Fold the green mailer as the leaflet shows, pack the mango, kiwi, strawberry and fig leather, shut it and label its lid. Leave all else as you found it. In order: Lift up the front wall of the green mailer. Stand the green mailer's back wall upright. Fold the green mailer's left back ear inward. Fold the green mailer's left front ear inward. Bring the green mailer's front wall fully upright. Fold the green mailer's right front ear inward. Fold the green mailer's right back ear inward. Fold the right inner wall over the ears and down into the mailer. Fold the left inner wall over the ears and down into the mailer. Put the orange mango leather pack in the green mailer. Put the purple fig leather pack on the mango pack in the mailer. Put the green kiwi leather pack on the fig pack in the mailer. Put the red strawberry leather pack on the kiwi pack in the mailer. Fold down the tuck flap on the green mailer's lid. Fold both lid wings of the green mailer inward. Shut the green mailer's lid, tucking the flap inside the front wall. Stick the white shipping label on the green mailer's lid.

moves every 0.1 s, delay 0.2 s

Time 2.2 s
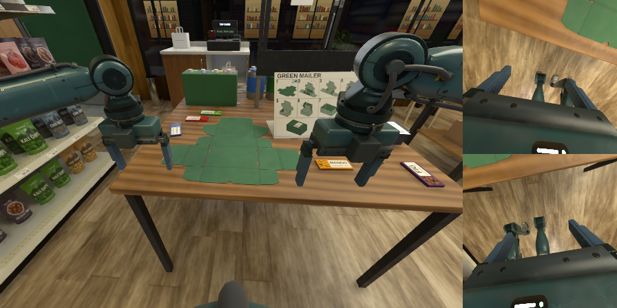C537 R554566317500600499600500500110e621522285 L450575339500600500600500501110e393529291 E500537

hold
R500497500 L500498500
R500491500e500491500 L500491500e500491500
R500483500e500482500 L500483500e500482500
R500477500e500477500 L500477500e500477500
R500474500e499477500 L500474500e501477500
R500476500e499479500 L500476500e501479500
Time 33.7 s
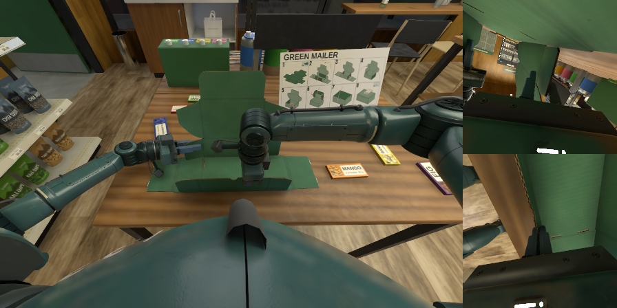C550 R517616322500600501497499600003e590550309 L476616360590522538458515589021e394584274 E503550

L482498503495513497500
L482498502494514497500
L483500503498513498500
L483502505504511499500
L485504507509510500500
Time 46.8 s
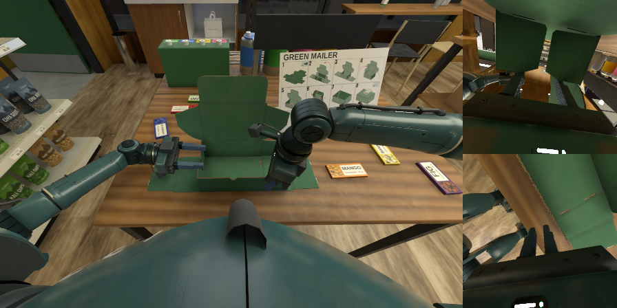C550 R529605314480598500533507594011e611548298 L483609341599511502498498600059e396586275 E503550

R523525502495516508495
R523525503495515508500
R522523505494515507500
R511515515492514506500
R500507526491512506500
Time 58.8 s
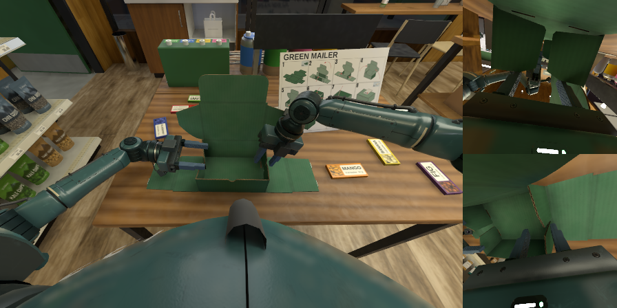C550 R529614339469595500595531499042e608553299 L485608341599512499501499600070e398588276 E503550

R502506502506499492500
R501509502508499488495e491493508
R500512501509501487500e488493510
R500513501510502487495
R501515502511502488500
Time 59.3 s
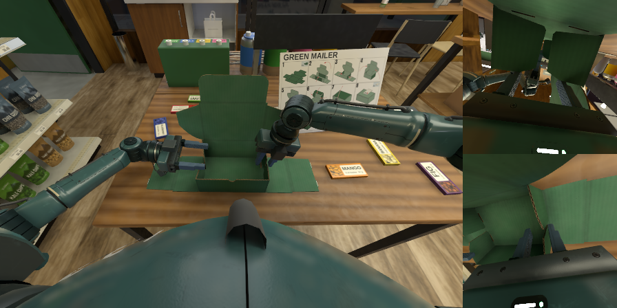C550 R530617340481598508598518502033e606551301 L485609341599512499501499600070e398588276 E503550

R500516504512502490505
R497516507511501493500
R498512508508501496491
R503506505
R506501502501500500483
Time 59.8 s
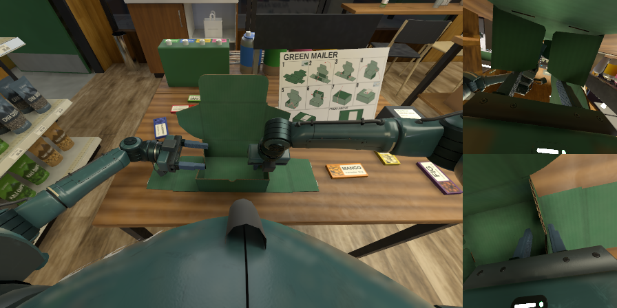C550 R529623341498596528600501501033e600552305 L485608341599512499501499600070e398587276 E503550

R506499501
R505499501
hold
hold
R499501501499500500490
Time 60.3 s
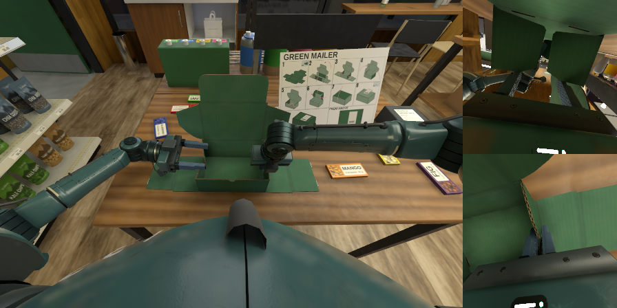C550 R532624342500595531600500500010e601553304 L485608341599512499501499600070e398587276 E503550

hold
R499500501500500500500
R500500501
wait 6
R500500501
hold
hold
R501506501500500500508
R501512501
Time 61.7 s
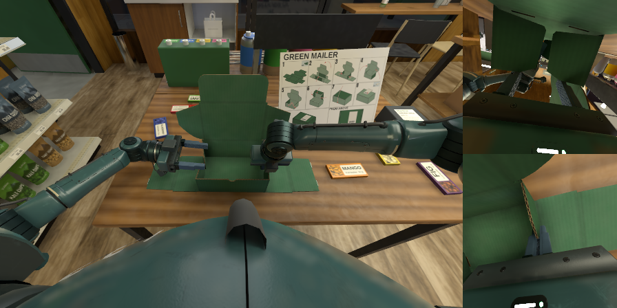C550 R532624342500595531600500500002e601552304 L485608341599512499501499600070e398587275 E503550

R501515501
R501517500499500500508
R502517498
R502516497
R502515497
